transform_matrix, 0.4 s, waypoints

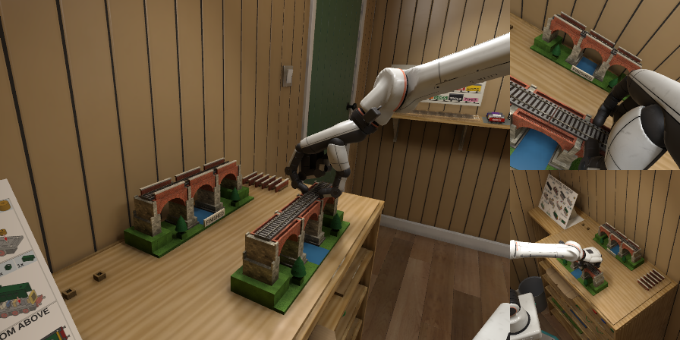R 540 117 120, -2 15 -99, 94 33 3, 13, tips 24 42 155, 25 88 157, 9 64 89, -15 61 79, -32 59 72. Base. Camera 72 667 417, 74 -59 -32, -62 -79 2
matrix: -0.332 0.943 -0.025 0.540 0.932 0.332 0.147 0.117 0.147 0.026 -0.989 0.120; gripper: 0.013; thumb: 0.024 0.042 0.155; index: 0.025 0.088 0.157; middle: 0.009 0.064 0.089; ring: -0.015 0.061 0.079; little: -0.032 0.059 0.072
base: 0.000 0.000 0.000

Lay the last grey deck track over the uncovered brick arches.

matrix: -0.341 0.940 -0.022 0.540 0.930 0.341 0.140 0.117 0.139 0.027 -0.990 0.120; gripper: 0.021; thumb: 0.024 0.037 0.155; index: 0.024 0.096 0.157; middle: 0.009 0.063 0.095; ring: -0.015 0.061 0.083; little: -0.031 0.057 0.075
base: 0.000 0.001 0.000
